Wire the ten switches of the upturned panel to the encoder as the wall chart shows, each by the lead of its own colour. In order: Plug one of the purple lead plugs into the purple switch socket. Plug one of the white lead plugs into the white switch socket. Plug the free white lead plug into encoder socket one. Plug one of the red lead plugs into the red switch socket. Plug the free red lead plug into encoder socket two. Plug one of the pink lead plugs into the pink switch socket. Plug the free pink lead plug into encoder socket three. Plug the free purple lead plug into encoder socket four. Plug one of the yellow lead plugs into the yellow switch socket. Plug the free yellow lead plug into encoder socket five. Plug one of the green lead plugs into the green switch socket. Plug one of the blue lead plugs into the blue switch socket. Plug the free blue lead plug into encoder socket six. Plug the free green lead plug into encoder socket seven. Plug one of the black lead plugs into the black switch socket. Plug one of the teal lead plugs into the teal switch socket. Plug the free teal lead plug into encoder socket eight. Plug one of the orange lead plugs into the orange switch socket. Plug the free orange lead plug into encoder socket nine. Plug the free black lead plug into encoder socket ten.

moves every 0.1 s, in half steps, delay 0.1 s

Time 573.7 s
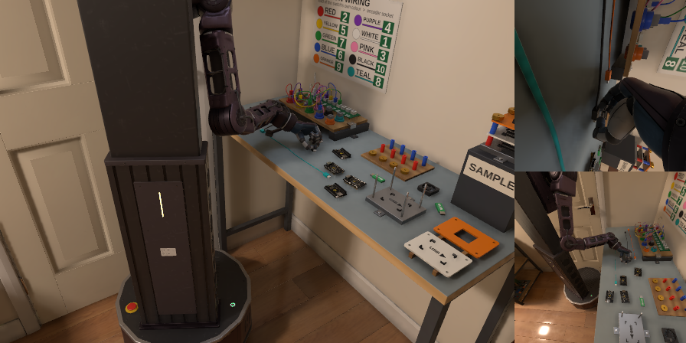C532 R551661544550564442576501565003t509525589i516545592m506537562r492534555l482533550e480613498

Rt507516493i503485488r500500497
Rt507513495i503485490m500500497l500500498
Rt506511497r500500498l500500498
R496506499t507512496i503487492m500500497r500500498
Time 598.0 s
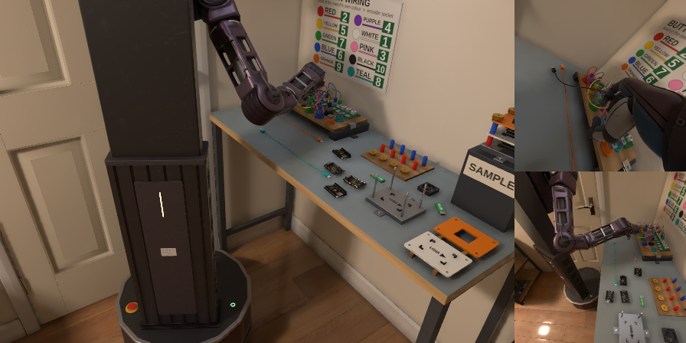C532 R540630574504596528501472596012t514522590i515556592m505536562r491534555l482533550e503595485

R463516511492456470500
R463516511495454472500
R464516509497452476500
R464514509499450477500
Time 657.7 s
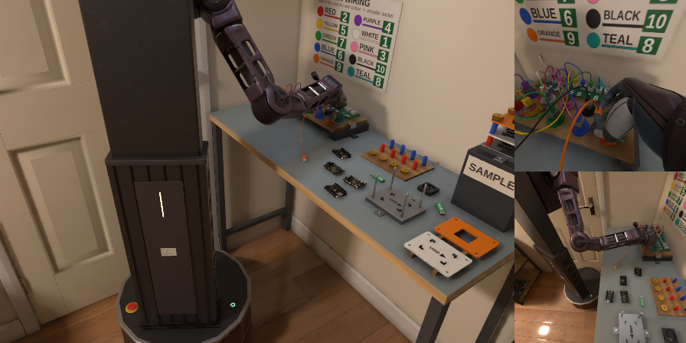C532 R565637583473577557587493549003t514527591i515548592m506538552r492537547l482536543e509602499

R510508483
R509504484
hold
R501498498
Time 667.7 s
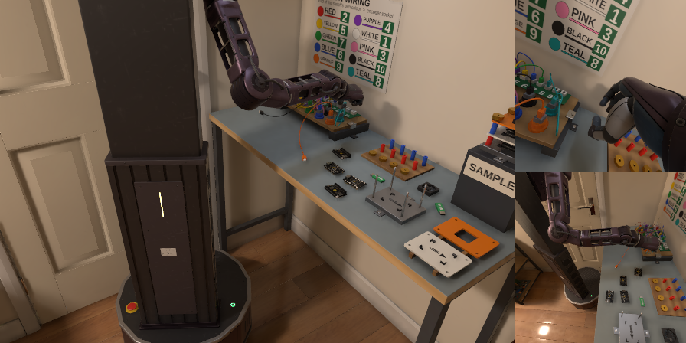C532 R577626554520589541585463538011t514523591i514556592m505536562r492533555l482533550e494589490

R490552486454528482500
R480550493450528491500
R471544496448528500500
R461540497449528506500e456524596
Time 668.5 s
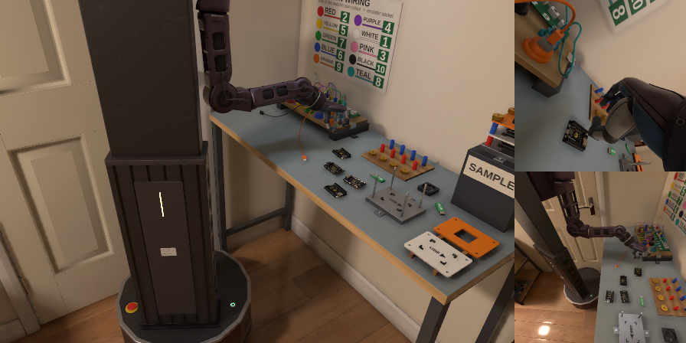C532 R569644546531591472594476525011t514523591i514556592m505536562r492533555l482533550e472605523

R428520466460540516500e497500505
R426520460461542517500e507500493
R430518458464540516500e507500497
R434520458467538516500e491502530
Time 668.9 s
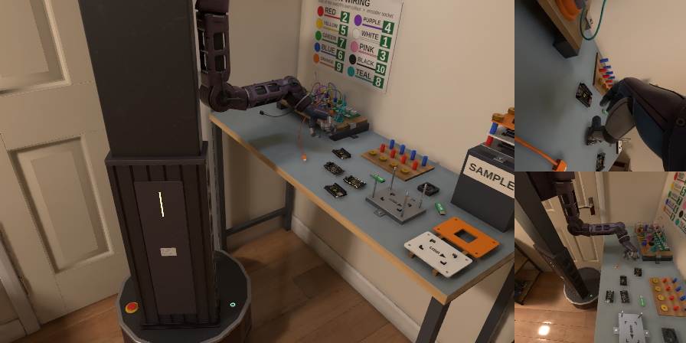C532 R554648538510581442599490504011t514523591i514556592m505536562r492533555l482533550e471605525

R443520467472532515500e476502559
R450522474475526514500e475500566
R464524482483518510500e489498544
R475524487491510506500e496500519
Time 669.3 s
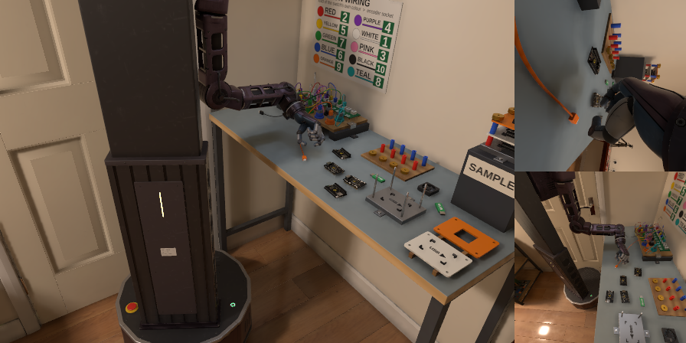C532 R542651530489568427599498483011t514523591i514556592m505536562r492533555l482533550e467605533

R487516494496504502500
hold
R498500499
hold
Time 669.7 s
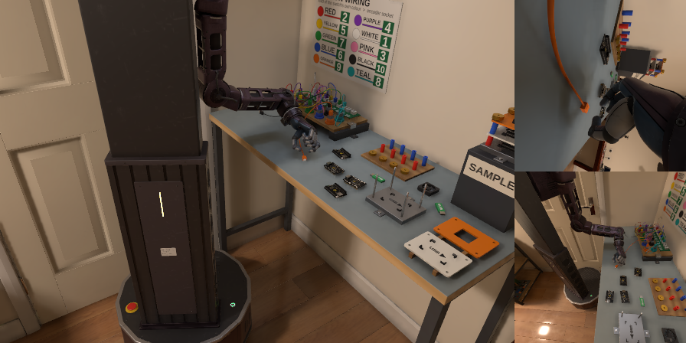C532 R539655528484564425598500479011t514523591i514556592m505536562r492533555l482533550e466605535

hold
hold
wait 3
R500514500e511500495
R500528500500502500500e520500492
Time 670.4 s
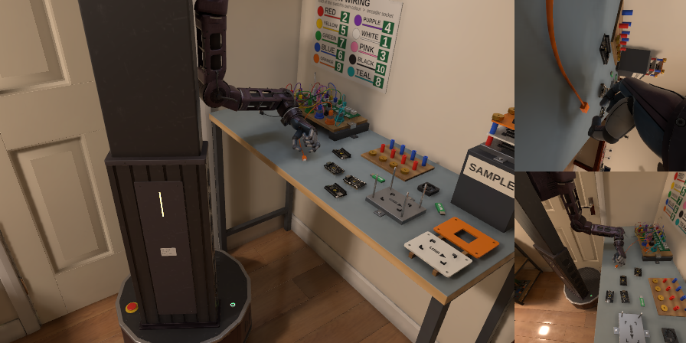C532 R539655528484564425598500479011t514523591i514556592m505536562r492533555l482533550e466605535

R500532500e521500491
R497524500e515500493
R497514500e508500496
R496508502e504500498
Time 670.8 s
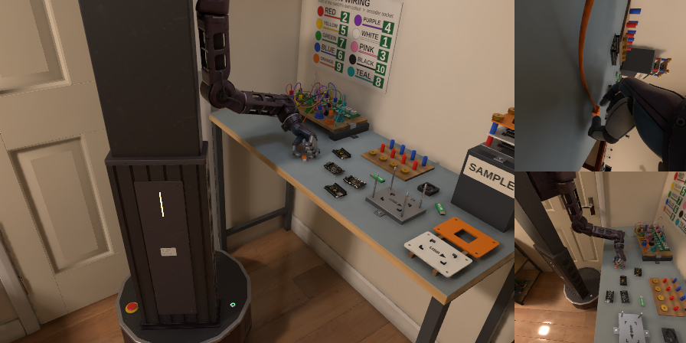C532 R539661528483564425598500478011t514523591i514556592m505536562r492533555l482533550e470605534

hold
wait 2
Rt501505500i501495500
R498500499
hold
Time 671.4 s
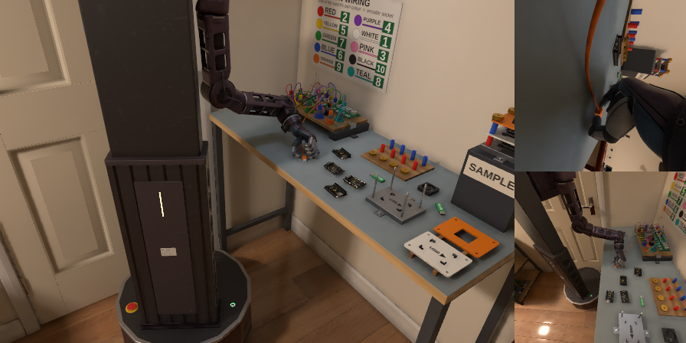C532 R539661528483564425598500478008t514525591i515554592m505536562r492533555l482533550e470605533

Ri500495500
Ri500495500
Rt500499499i500497499
Rt501507496i502492495m500500498r500501498l500501498
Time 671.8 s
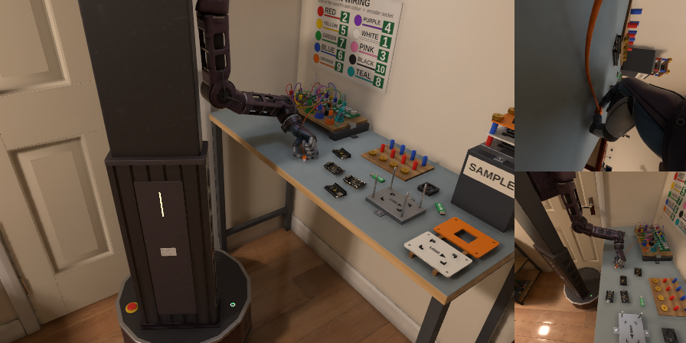C532 R539661528483564425598500478004t514527591i515551592m505536562r492533555l482533550e470605533

R497502500t502514492i503486490m500500497r500500497l501500498
hold
Rt502514493i503486491m500500497r500500498l501500498
Ri503485490m500500497r500500498
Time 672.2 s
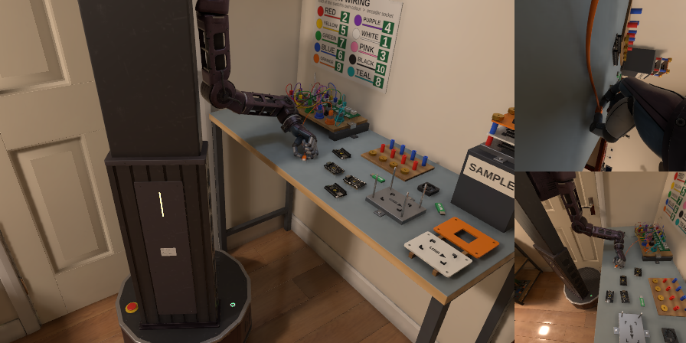C532 R539661528483564425598500478002t515528589i516550591m505536559r492534553l483533548e470605533

Rt502517491i503483489r500500498l500500498
Rt501515493i503484491m500500497r500500498l500500498
R499498502t502517491i504483489r500500498
R502488504506498499500m500500498r500500498l500501498
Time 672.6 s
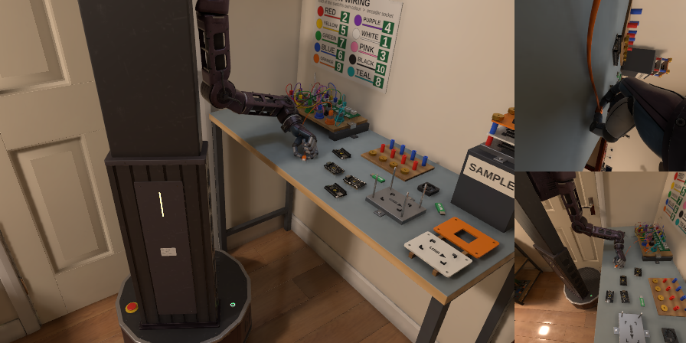C532 R539661528483564425598500478002t515528590i516550592m505536556r492534550l482533546e470605533

R507472507514494498500m500500498e487500476
R515458513525488496500t501512494i503486491r499501498l500501498e490498456
R523452523533482494500t501507497i502491495m500501498e499496443
R536448533542478493500t501509496i502490494l500501499e513494436
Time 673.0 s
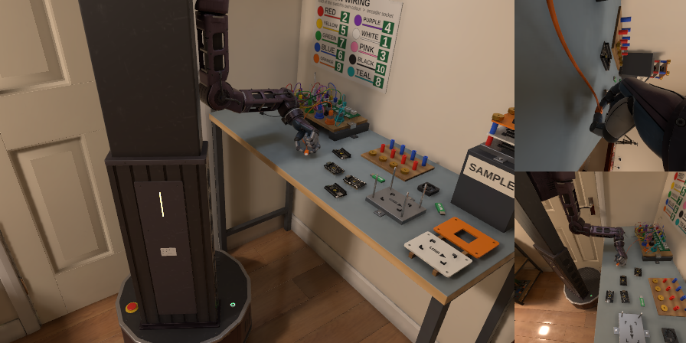C532 R542656531488573433599501484002t515528590i515550592m505537554r492534548l482534544e469605529

R546446540545478492500t501510495i502488493r500501499e530492433
R550446543547476492500t501512494i503486491e545488429
R554448545549476493500t501514493i502485490r500501500e547486440
R559446544550476496500t502516491i501484488r500501500e546486456
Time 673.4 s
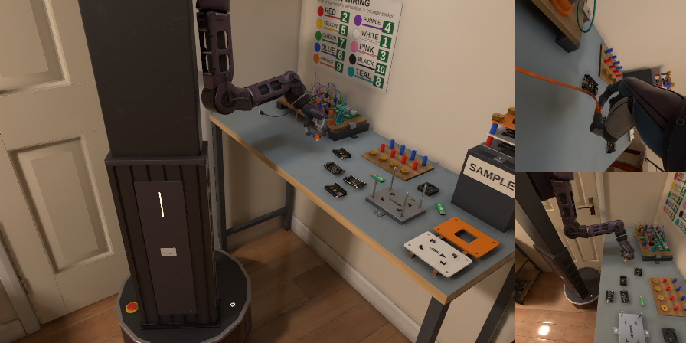C532 R551646539502591458600498500002t515528590i517549592m505537553r492535547l482535543e474604516

R563444542550478496500i503483488e546486469
R570440540551480494500e554484472
R576438534551482497500
R585432528553486501500
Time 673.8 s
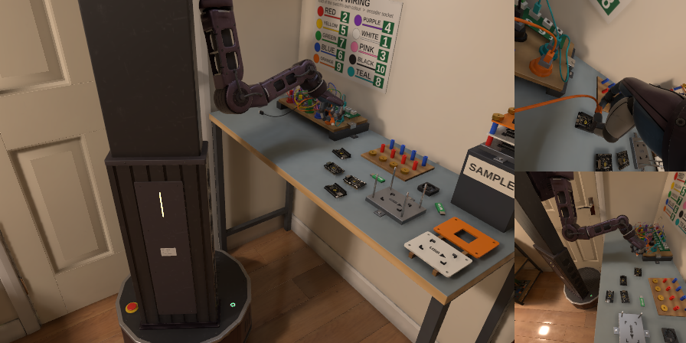C532 R565635549508599491599493513002t515528590i515549592m505537553r492536547l482535543e483601508

R594428523553490505500
R598428525552492510500
R596432534550490516500
R576454556543480518500
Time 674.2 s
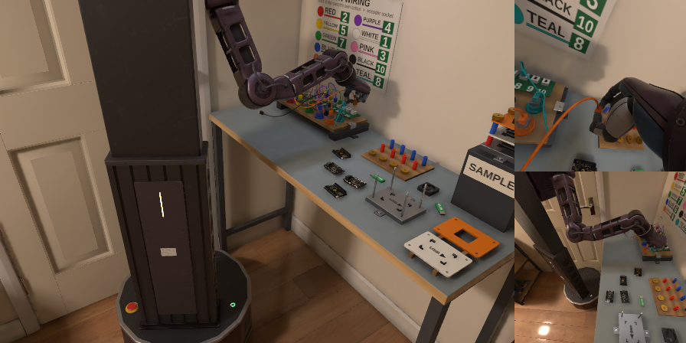C532 R584621555502596528598493518002t515528590i515549592m505537553r492536547l482535543e500595505

R552478579539472518500
R530500600533466516500
R514516608530466514500
R502524604524470512500
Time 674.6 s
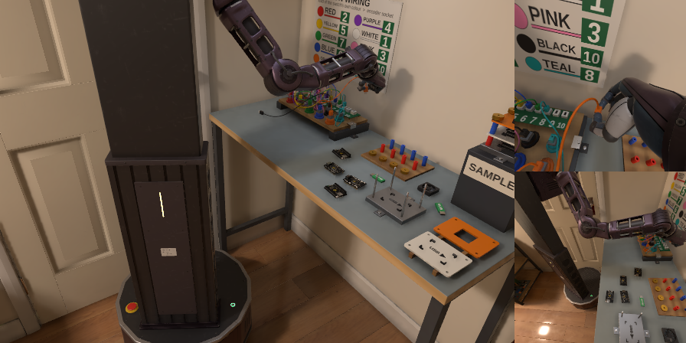C532 R593617572482585549593498537002t515528590i515549592m505537553r492536547l482535543e517587512

R495530594517476510500
R491530582513482506500
R489530568508490506500
R489524554503496502500
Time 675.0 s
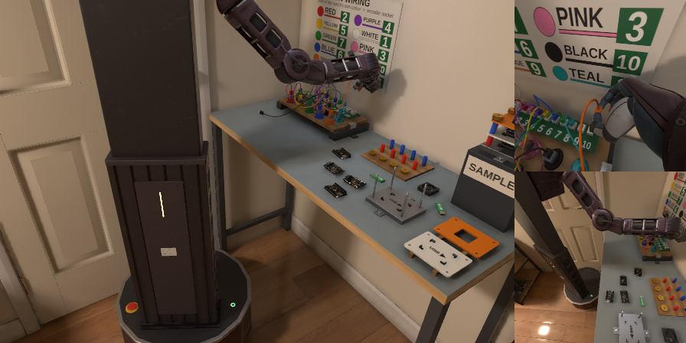C532 R592623590469577555586498551002t515528590i515549592m505537553r492536547l482535543e524584527

R489518539
R492510521t501515493i503485489
R494504508500500500500t500510496i502489493r500501499
Rt500506497i502492494
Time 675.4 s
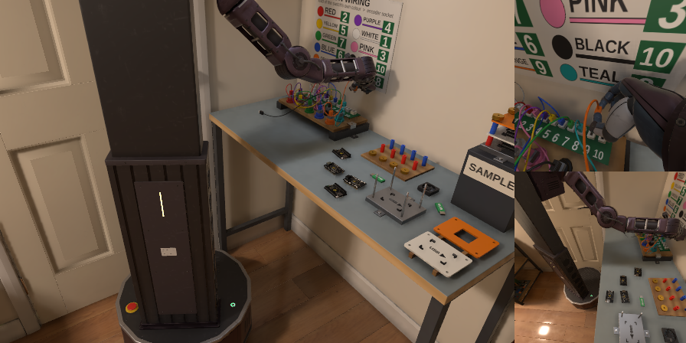C532 R591626597468577556586499552002t515528590i516549592m505537553r492536547l482535543e525584534

hold
hold
R497502500i500492495
R497516500e501514506
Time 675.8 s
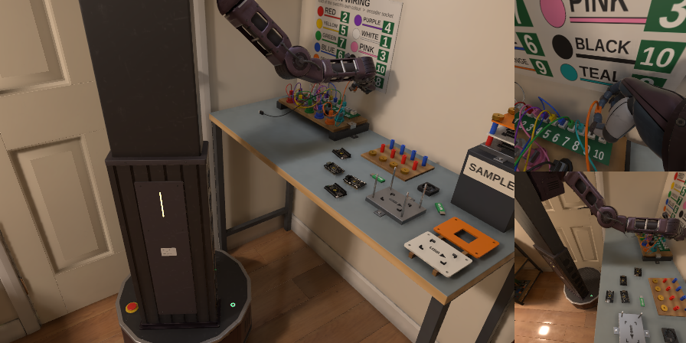C532 R591626597467576556585499552003t515528590i517549591m505537553r492536546l482535543e525584534

R497532500e501532506
R497548500e501544506
R499552502e504542505
R497550500e504542505
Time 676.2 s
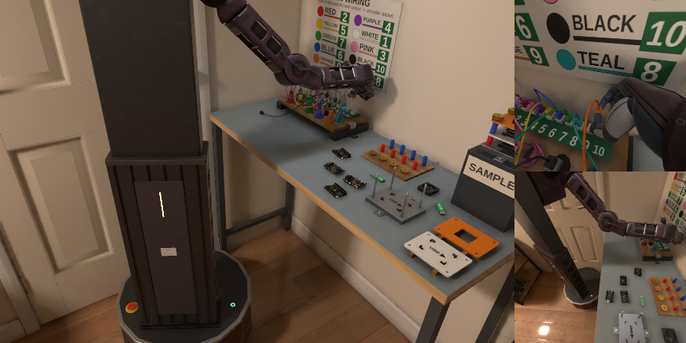C532 R591634597467576556585499552003t515527590i516549591m505537553r492536546l482535543e525589535

R498542499e503542502
R497526500e501540498
hold
hold
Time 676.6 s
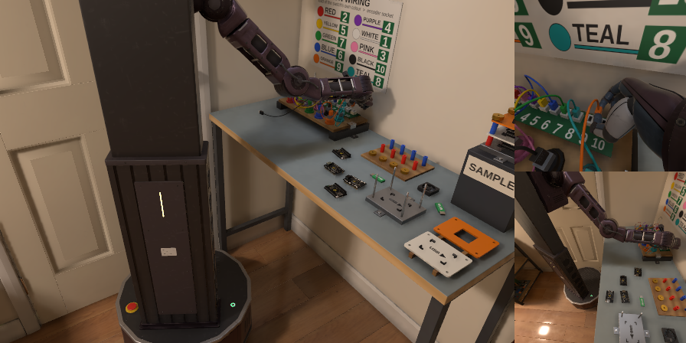C532 R591642597467576556585499552003t515527590i516549591m505537553r492536546l482535543e525598535

hold
hold
hold
R496502502496500502500
R494506505492500504500
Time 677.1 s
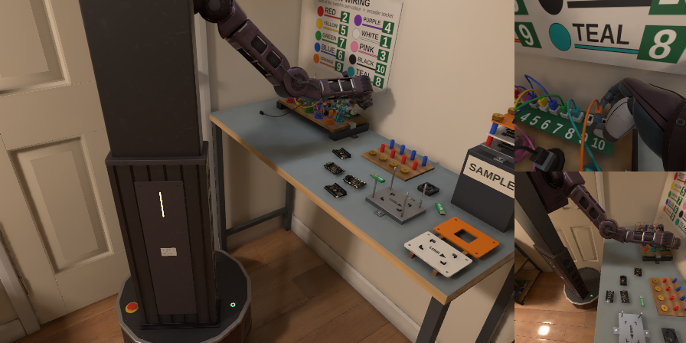C532 R591642597467576556585499552003t515527590i516549591m505537553r492536546l482535543e525599534

R490506510490498503500
R487502515
R487498515497500500500
R489500509
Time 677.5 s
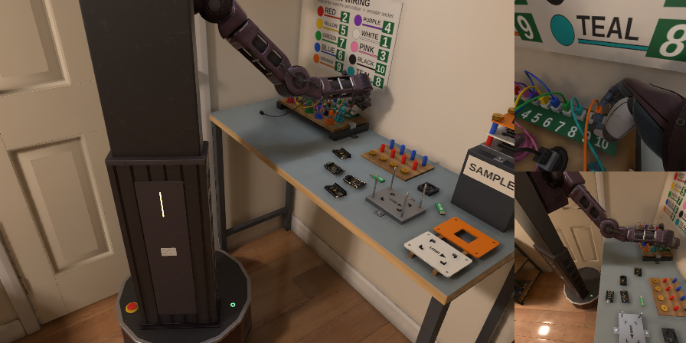C532 R590643599465578552585503553003t515527590i516549591m505537553r492536546l482535543e525598535

R492500504
hold
hold
hold
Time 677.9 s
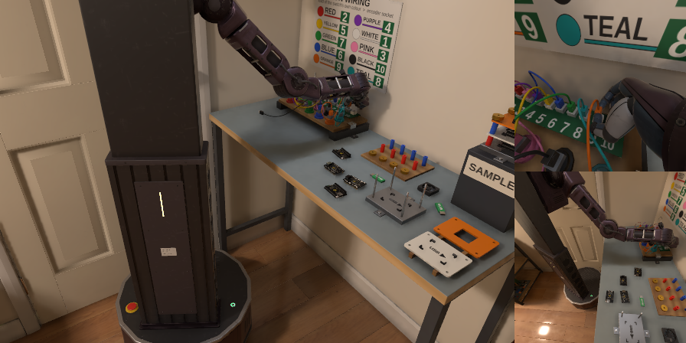C532 R588643600465579551585504552003t515527590i516549591m505537553r492536546l482535543e525599536

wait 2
R499502502503500500500
R499506502
R499506502500498500500
R498504499498494499500
R497504500497490498500
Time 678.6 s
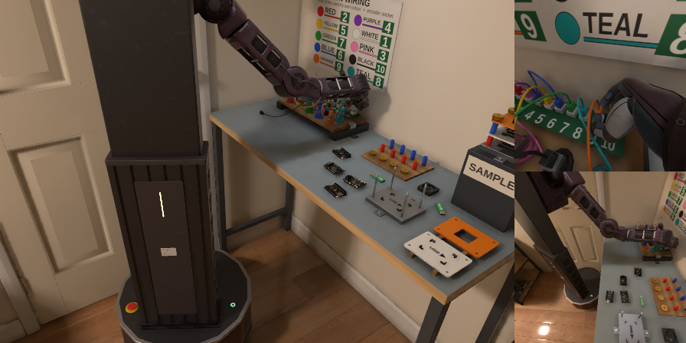C532 R588644600465578552585503553003t515527590i516549591m505537553r492536546l482535543e525599536

R497506500497488498500t501508497i502491494
R497504500497488498500t501510496i502489493
R496504502495490497500t501512495i502488492
R496504502t500514494i501487491
